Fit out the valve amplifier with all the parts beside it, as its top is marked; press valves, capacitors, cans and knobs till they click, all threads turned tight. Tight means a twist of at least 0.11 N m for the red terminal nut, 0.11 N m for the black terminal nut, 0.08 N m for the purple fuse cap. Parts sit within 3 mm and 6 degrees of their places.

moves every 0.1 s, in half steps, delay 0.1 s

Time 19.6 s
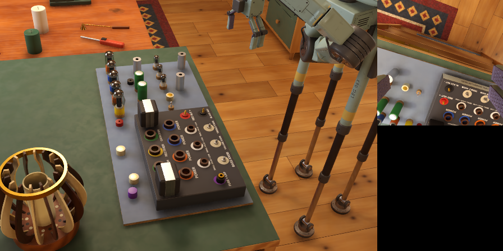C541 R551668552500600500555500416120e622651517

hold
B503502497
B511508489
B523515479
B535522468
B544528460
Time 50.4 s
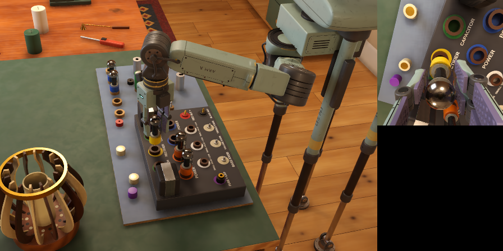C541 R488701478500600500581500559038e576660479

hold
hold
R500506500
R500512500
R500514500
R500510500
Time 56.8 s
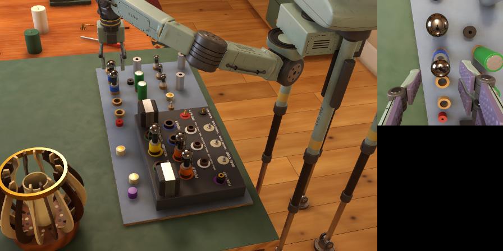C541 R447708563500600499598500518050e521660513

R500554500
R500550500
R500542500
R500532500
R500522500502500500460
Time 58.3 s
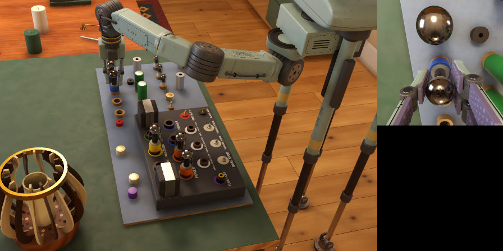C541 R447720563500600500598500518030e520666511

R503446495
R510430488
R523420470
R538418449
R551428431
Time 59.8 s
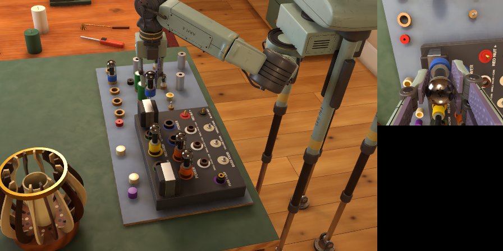C541 R484689515500600500598500518030e563654485

R568508408
R563524416
R556536426
R542548446
R525552467500500500500
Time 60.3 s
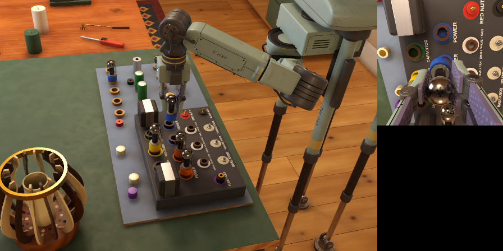C541 R500694493500600500598500518030e583661478

R510544486
R503532495
R500516500
hold
R500500500
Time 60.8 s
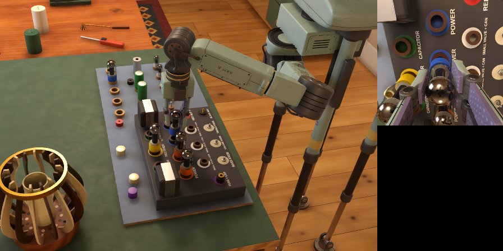C541 R502703490500600500598500518030e588666475

hold
R500502500
R500508502
R500514502
R500514502
R498510500
R500508500
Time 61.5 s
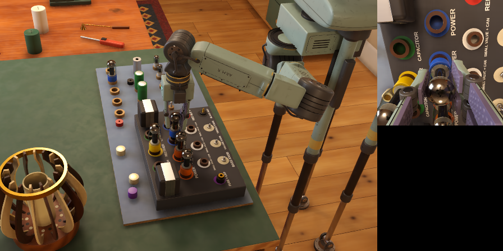C541 R502705491500600500598500518030e588668475

R500508500
R500508500
R500510498
R500514498
R500518500
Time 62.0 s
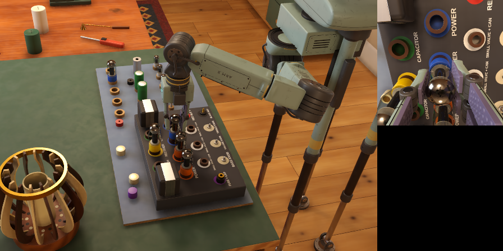C541 R502707491500600500598500518030e588669475

R500520500
R500522500
R500526500
R500528500
hold
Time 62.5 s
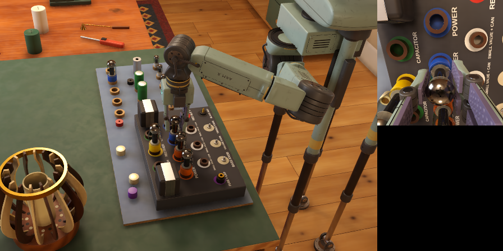C541 R502708491499600499598501518030e588669474

hold
R500514500
R500506500
R500500500
R500498500
hold
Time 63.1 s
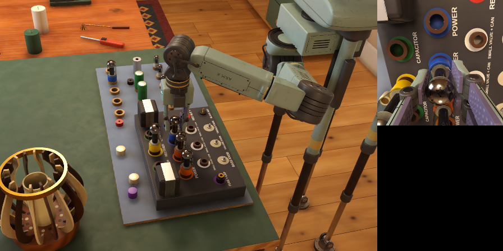C541 R502708491500600500598500518030e588669474

hold
R500498500500500500512
hold
hold
hold
hold
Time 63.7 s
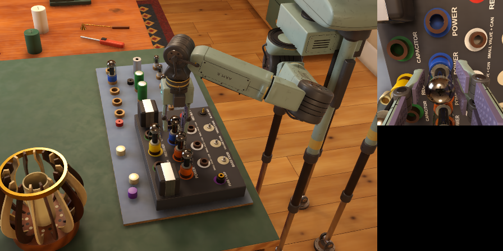C541 R502708491500600500598500518042e588669474

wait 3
R500486500
R500470500
R500448502
R495436507500500500507
R479438530
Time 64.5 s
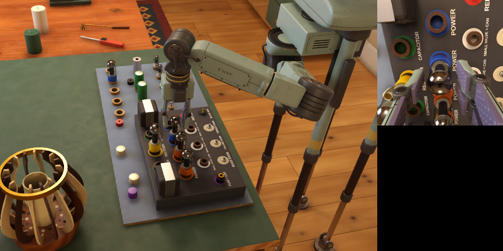C541 R502702491500600500598500518042e587666475

R461452557
R446468580
R442482589
R437490594e424470529
R437496594e424474533
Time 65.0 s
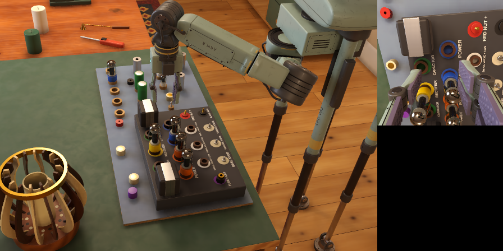C541 R492691506500600500598500518049e574658480

R435498594
R435502596
R437504594
R437506594e409514540
R437506594e406520544
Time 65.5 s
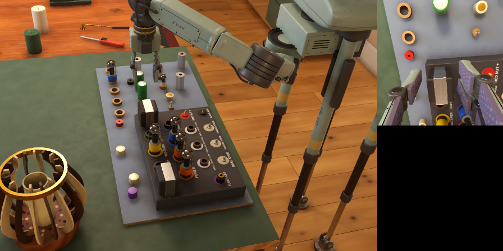C541 R476691530501600500598500518049e553653490

R435510594
R436510592
R437510594
R437512594
R439516593
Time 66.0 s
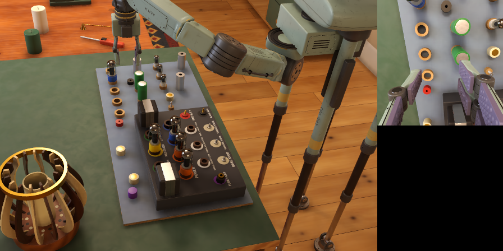C541 R459693554501600500598499518049e531655505

R442522587
R445526580
R456532562
R467538544
R481536521
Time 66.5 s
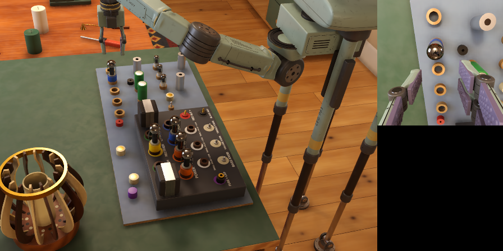C541 R445699576501600500598499518049e515659524

R493528507
R500516500
hold
hold
hold
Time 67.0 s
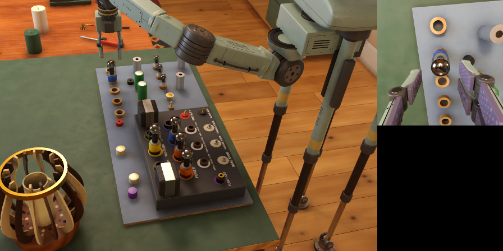C541 R443705579500600500598500518049e513661525

R500516500
R500532502
R500548500
R502554500
R500552500
R500544500
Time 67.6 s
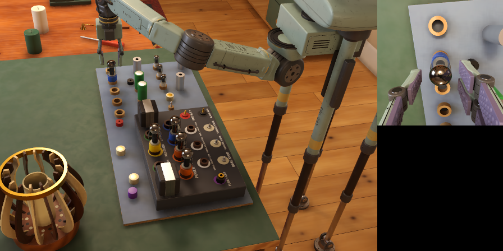C541 R443713579500600500598500518049e513665523

R500532500
R500520498500500500460
R500510500500500500460
R500506502500500500460
R500502502500500500460
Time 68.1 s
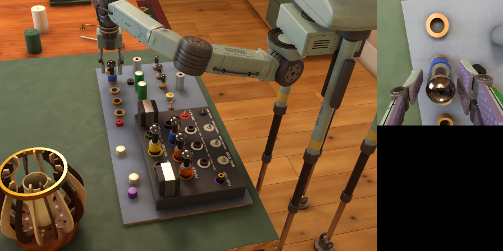C541 R443721579500600500598500518043e512668521

R500500500500500500464
hold
hold
hold
hold
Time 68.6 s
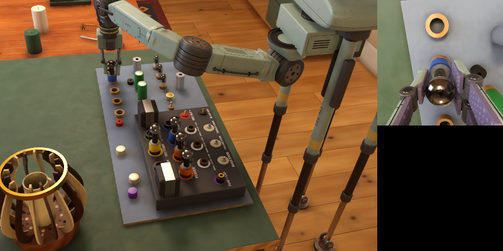C541 R443721579500600500598500518030e512669521

R500486500
R500470500
R500448500
R504432497
R517424479500496500500
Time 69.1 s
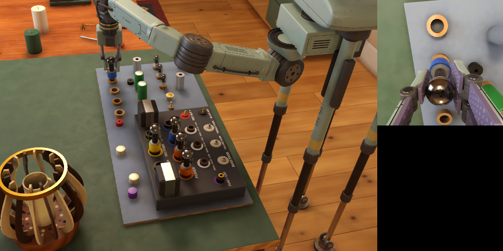C541 R443716579500600500598500518030e513666522

R532428458500490500500
R550444433500484500500
R561460419500480500500
R566474412500474498500
R566478412502468498500
